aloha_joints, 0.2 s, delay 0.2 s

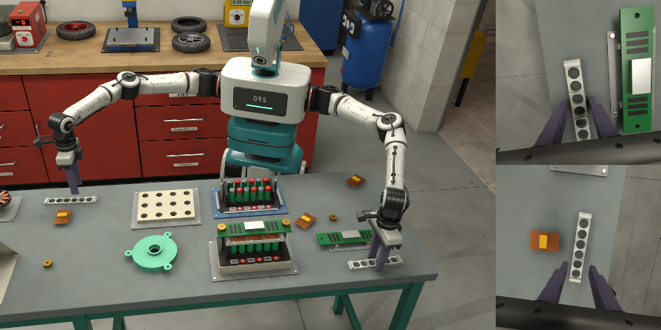R joints 105 52 -120 40 -70 86 -124, 534 -568 72, 0 1 -100, -94 -33 0, 44. L joints 103 50 -124 55 111 -76 -65, 553 484 14, 0 0 -100, -91 -41 0, 44. Torso joints 337. Base. Camera 1633 279 1094, -80 -17 -58, -23 97 4
[1.800, 0.865, -2.164, 0.959, 1.940, -1.327, -1.140, 0.34, 1.835, 0.907, -2.088, 0.702, -1.225, 1.507, -2.171, 0.34, 0.337, 0.000, 0.000, 0.000]

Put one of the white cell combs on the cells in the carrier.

[1.799, 0.864, -2.164, 0.958, 1.941, -1.327, -1.140, 0.34, 1.794, 0.905, -2.082, 0.696, -1.223, 1.464, -2.176, 0.34, 0.337, 0.000, 0.000, 0.000]
